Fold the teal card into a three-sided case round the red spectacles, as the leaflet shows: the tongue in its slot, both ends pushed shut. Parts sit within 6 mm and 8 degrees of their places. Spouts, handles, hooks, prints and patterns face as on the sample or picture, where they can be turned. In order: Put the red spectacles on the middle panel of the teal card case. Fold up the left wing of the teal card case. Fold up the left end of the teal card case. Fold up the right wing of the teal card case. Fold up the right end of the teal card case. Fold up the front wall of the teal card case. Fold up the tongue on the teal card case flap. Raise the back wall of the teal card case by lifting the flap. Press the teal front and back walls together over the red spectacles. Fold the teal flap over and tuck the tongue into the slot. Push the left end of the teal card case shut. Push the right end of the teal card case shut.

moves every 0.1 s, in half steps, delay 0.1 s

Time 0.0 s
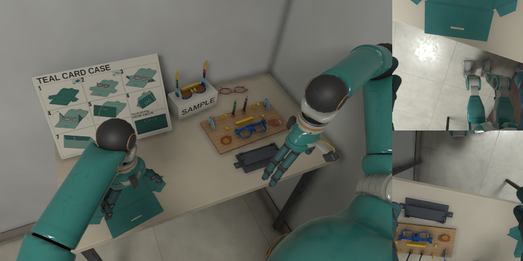C550 R565647350500600500420501440126t500425646i512574647m488574647e621602398 L468663335500600501580500560126t500575645i512426647m488426647e451617263

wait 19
B505500505
B516499517
B531497533
B545497548
B554497557
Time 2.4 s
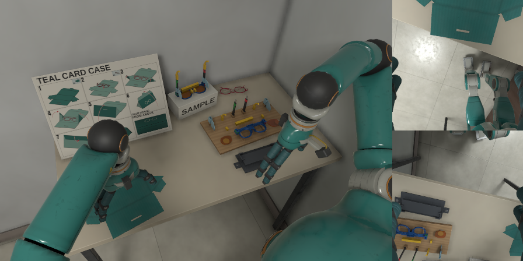C550 R559646353500600501423501436126t500425646i512574647m488574647e612602405 L463663334499600501577500564126t500575645i512426647m488426647e448617261

B556497559
B554497557
B547497550
B534498536
B518499520
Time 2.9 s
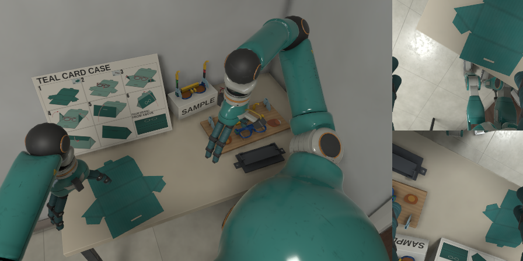C550 R523647371501600500439501420126t500425646i512574647m488574647e562602432 L433663330500600501561500579126t500575645i512426647m488426647e436617255

hold
hold
hold
hold
hold
